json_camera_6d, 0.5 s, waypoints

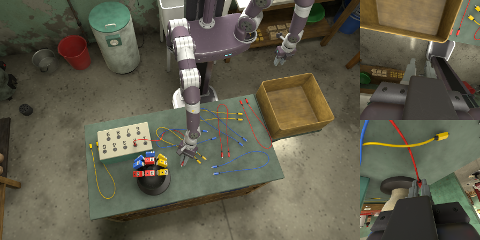R 19 229 1385, -22 78 59, 88 42 -23, 11. L 569 -332 1459, -1 41 91, -98 18 -9, 26. Base. Camera 1446, 1 -41 -91
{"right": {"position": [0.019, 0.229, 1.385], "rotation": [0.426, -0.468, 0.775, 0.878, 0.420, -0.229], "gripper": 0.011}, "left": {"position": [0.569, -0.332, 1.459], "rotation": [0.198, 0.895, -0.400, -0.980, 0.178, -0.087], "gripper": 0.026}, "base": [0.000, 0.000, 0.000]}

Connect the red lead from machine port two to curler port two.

{"right": {"position": [-0.027, 0.164, 1.261], "rotation": [0.837, -0.109, 0.537, 0.467, 0.652, -0.596], "gripper": 0.000}, "left": {"position": [0.569, -0.331, 1.458], "rotation": [0.206, 0.894, -0.398, -0.979, 0.186, -0.090], "gripper": 0.026}, "base": [0.000, 0.000, 0.000]}
